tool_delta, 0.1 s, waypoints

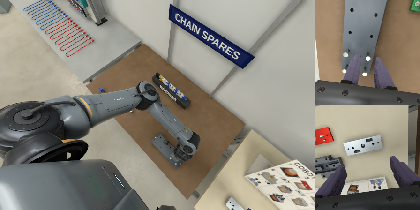R 464 734 -288, 0 100 0, -68 0 73, 94. L 118 851 13, -1 100 0, 71 0 70, 30. Base. Head 47 69. Camera 921, 0 93 36, 100 0 0

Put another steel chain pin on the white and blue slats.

R500500500 L501501515499499501500 B500500499 E499500
